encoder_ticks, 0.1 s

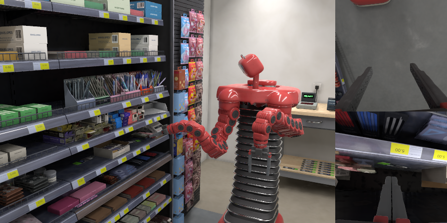R joints 32 13 -27 30 -91 -25 5, 486 -582 57, 14 -92 -38, 99 16 0, 0. L joints 46 37 -28 5 21 -40 19, 655 169 9, 0 0 -100, 0 100 0, 80. Torso joints 471. Camera 2225 481 633, -86 -47 -20, -48 88 0
2413,2201,1743,2391,1008,1766,2103,0,2576,2474,1724,2099,2292,1597,2267,80,471

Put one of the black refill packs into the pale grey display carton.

2519,2222,1803,2332,1062,1734,2308,0,2577,2474,1723,2099,2291,1597,2268,80,472
